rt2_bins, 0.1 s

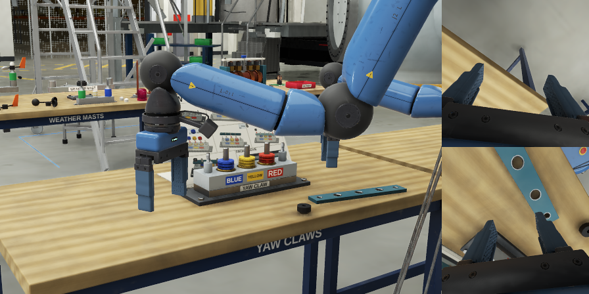R 383 -217 95, 0 0 -100, -49 87 0, 61. L 490 408 149, 0 0 -100, 0 100 0, 94. Base. Camera -67 1209 463, 47 -85 -22, -88 -48 1

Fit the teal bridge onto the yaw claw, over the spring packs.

0 118 124 126 129 127 142 90 128 128 128 128 128 128 0 128 128 128
